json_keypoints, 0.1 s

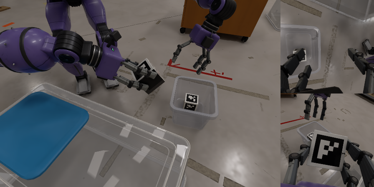R 551 180 437, 8 84 -54, 100 -5 7, 77. L 472 412 366, -2 -41 -91, -34 -85 39, 110. Camera 965 32 782, -67 22 -71, 33 94 -2
{"right": {"points": [541.1, 79.5, 502.5, 502.1, 182.3, 434.2, 599.0, 177.4, 440.7]}, "left": {"points": [475.1, 461.5, 475.8, 450.0, 356.6, 392.1, 494.5, 467.6, 340.8]}}

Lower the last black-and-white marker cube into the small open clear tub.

{"right": {"points": [511.5, 102.6, 483.6, 482.5, 212.3, 425.6, 568.0, 203.8, 430.4]}, "left": {"points": [483.5, 440.7, 509.0, 464.4, 322.3, 443.0, 499.0, 428.6, 373.6]}}
